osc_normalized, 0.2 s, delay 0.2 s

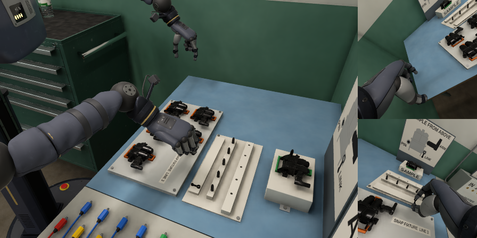R 556 -206 65, 30 10 -95, 85 -48 23, 5, tips 15 33 125, 15 62 126, 6 44 69, -10 41 61, -21 40 56. L 567 297 122, 1 0 -100, -91 42 -1, 45, tips 15 -6 124, 15 -87 125, 6 -44 74, -10 -40 66, -22 -39 60. Base. Camera 533 -740 552, 0 81 -59, 100 -1 -2

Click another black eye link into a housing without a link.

[-0.180, 0.210, -0.002, -0.016, -0.031, 0.026, 1.00, 0.000, 0.000, 0.000, 0.000, 0.000, 0.000, 0.000, 0.000, 0.000, 0.000, 0.000, 0.000, 0.000, 0.000, 0.000, 0.000, 0.000, 0.000, 0.000, 0.000, 0.000, 0.07, 0.000, 0.000, 0.000, 0.000, 0.000, 0.000, 0.000, 0.000, 0.000, 0.000, 0.000, 0.000, 0.000, 0.000, 0.000, 0.000, 0.000, 0.000]
